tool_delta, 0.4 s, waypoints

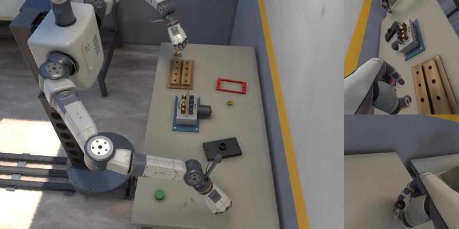R 198 1113 476, 24 95 20, 65 0 -76, 7, tips 15 31 124, 16 62 125, 6 44 70, -10 40 62, -21 40 56. L 38 994 1228, 25 97 7, -27 0 96, 14, tips 15 -26 124, 15 -67 126, 6 -43 74, -10 -41 66, -21 -39 59. Base. Camera 1144, 0 77 63, 100 0 0

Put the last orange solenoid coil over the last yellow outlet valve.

R543419487500500500493t501511497i501490497m500500495r500500496l500500497 L500500500500500500501t500500500i501500500m500500500r500500500l500500500 B500500500
